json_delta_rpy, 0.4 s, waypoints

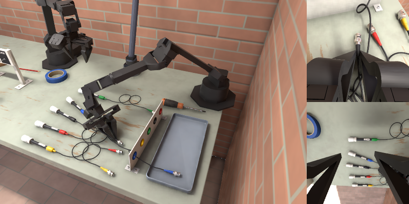R 291 -94 206, -5 -7 -100, -4 100 -7, 66. L 482 165 15, 21 56 -80, 94 -35 0, 7. Camera 935 519 628, -72 -30 -62, -38 92 0

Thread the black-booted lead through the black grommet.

{"right": {"position": {"x": -0.1, "y": 0.6, "z": -1.1}, "rotation": {"roll": -0.2, "pitch": -0.5, "yaw": 0.2}}, "left": {"position": {"x": -32.5, "y": 13.4, "z": 47.9}, "rotation": {"roll": -1.3, "pitch": -0.5, "yaw": 7.8}, "grip": 0.03}}
